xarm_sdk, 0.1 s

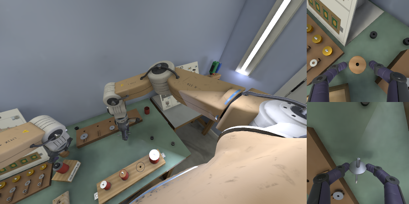R 430 -113 54, 1 0 -100, -82 57 -1, 34, tips 0 -26 146, 0 25 147. L 548 212 41, 39 32 -87, 64 -77 0, 50, tips 0 33 146, 0 -33 146. Base. Camera 85 -49 611, 58 -44 -69, -60 -80 0
right.set_servo_cartesian([430.1, -112.6, 54.1, -179.6, 0.1, -124.6])
right.set_gripper_position(229)
right.move_thumb(0.0, -25.8, 146.0)
right.move_index(0.0, 24.7, 146.6)
left.set_servo_cartesian([548.1, 212.0, 40.9, 179.8, -30.1, 39.7])
left.set_gripper_position(334)
left.move_thumb(0.0, 33.5, 145.9)
left.move_index(0.0, -32.7, 146.4)
base.move(0.0, 0.0, 0.0)

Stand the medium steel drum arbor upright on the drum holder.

right.set_servo_cartesian([430.2, -112.9, 70.6, -179.6, 0.1, -124.5])
right.set_gripper_position(131)
right.move_thumb(0.0, -16.4, 143.3)
right.move_index(0.0, 10.8, 142.7)
left.set_servo_cartesian([548.2, 212.1, 40.9, 179.8, -30.1, 39.7])
left.set_gripper_position(337)
left.move_thumb(0.0, 33.1, 146.0)
left.move_index(0.0, -32.6, 146.4)
base.move(0.2, 0.0, 0.0)
